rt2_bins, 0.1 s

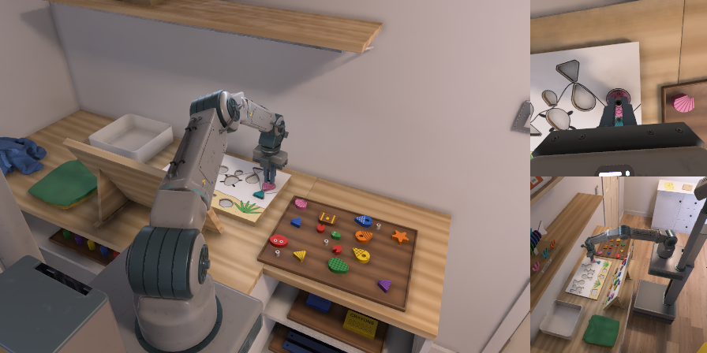R 721 121 51, 1 -1 -100, -3 -100 1, 11. Base. Camera -262 -325 861, 73 34 -59, 44 -90 2

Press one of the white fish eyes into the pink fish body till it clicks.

0 128 128 128 128 128 114 255 128 128 128
